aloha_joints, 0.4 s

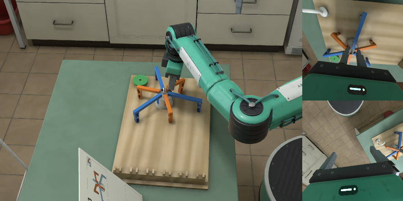R joints 106 17 -85 100 -73 96 -95, 497 19 1118, 0 0 -100, 0 100 0, 110. L joints 85 56 -85 99 81 -88 55, 627 341 957, 12 3 -99, -22 98 0, 25. Torso joints 614. Camera 193 1358 2032, 31 -62 -72, -90 -42 -3
[1.487, 0.972, -1.477, 1.720, 1.420, -1.531, 0.963, 0.23, 1.852, 0.292, -1.490, 1.754, -1.277, 1.678, -1.654, 1.00, 0.614]

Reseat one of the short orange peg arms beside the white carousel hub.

[1.551, 0.901, -1.547, 1.724, 1.398, -1.586, 0.194, 0.23, 1.855, 0.292, -1.487, 1.751, -1.274, 1.681, -1.654, 1.00, 0.611]
